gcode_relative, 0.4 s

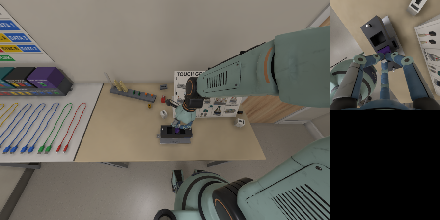R 278 138 143, -9 17 -98, 51 -84 -19, 6, tips 0 -12 146, 8 4 146, -11 6 146. Base. Head 0 58. Camera 41 210 666, 53 0 -85, 0 -100 0

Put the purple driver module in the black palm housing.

G91 G1 X0.6 Y2.4 Z-0.4 A-4.8 B-1.9 C0.1 S0.0
